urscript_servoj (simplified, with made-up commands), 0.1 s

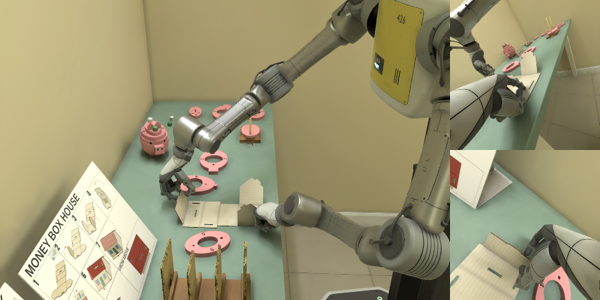R joints 37 28 -54 75 32 -70 59, 652 -197 798, -34 6 -94, 92 -17 -34, 12, tips 16 31 122, 18 71 124, 7 47 80, -11 43 72. L joints 22 31 -82 97 -3 -27 45, 400 -35 756, 2 -21 -98, -55 82 -18, 0, tips 27 -85 102, 31 -119 131, 6 -44 69, -11 -40 63. Torso joints 871. Base. Camera 632 1018 1606, -9 -88 -47, -99 11 -2
right: servoj([0.6388, 0.4943, -0.9361, 1.3102, 0.5614, -1.2139, 1.0330])
right: rq_move(226)
right: set_thumb([0.016, 0.031, 0.122])
right: set_index([0.018, 0.071, 0.124])
right: set_middle([0.007, 0.047, 0.080])
right: set_ring([-0.011, 0.043, 0.072])
left: servoj([0.3765, 0.5340, -1.4259, 1.6971, -0.0469, -0.4696, 0.7931])
left: rq_move(255)
left: set_thumb([0.027, -0.085, 0.102])
left: set_index([0.031, -0.119, 0.131])
left: set_middle([0.006, -0.044, 0.069])
left: set_ring([-0.011, -0.040, 0.063])
set_torso([0.871])
set_base([0.000, 0.000, 0.0000])

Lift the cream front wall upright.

right: servoj([0.6403, 0.4935, -0.9360, 1.3078, 0.5633, -1.2136, 1.0314])
right: rq_move(233)
right: set_thumb([0.016, 0.034, 0.122])
right: set_index([0.018, 0.067, 0.124])
right: set_middle([0.007, 0.047, 0.081])
left: servoj([0.4034, 0.5264, -1.4561, 1.6882, -0.0150, -0.5077, 0.7911])
left: set_thumb([0.027, -0.086, 0.102])
left: set_index([0.030, -0.104, 0.135])
left: set_middle([0.006, -0.044, 0.068])
left: set_ring([-0.011, -0.040, 0.064])
set_base([0.000, 0.000, -0.0003])
